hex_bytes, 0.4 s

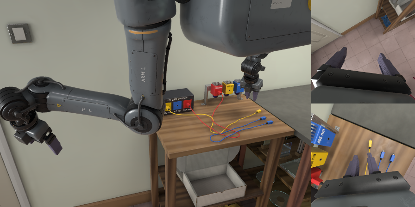R 491 554 1157, 27 90 34, 75 2 -66, 27. L -368 460 641, 2 91 42, 91 16 -38, 94. Base. Camera 663, -1 45 89, 100 2 0

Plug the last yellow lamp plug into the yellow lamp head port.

899950A7471C7E897CB5E800800800800800800000800800800
